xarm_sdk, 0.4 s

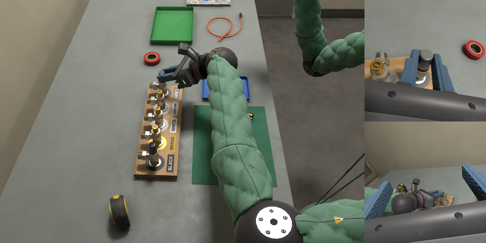R 480 -536 375, 94 34 -7, 33 -93 -14, 110. L 729 -426 102, 76 -44 -48, -51 -86 0, 21. Camera 757 301 753, -7 -63 -77, -99 14 -2
right.set_servo_cartesian([479.9, -536.0, 375.2, -116.8, -80.9, -43.5])
right.set_gripper_position(850)
left.set_servo_cartesian([729.5, -425.7, 102.3, -179.7, -61.3, -30.7])
left.set_gripper_position(164)

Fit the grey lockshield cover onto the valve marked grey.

right.set_servo_cartesian([480.4, -536.2, 375.0, -116.8, -81.0, -43.5])
left.set_servo_cartesian([729.5, -424.8, 91.6, -179.5, -60.5, -30.8])
left.set_gripper_position(0)
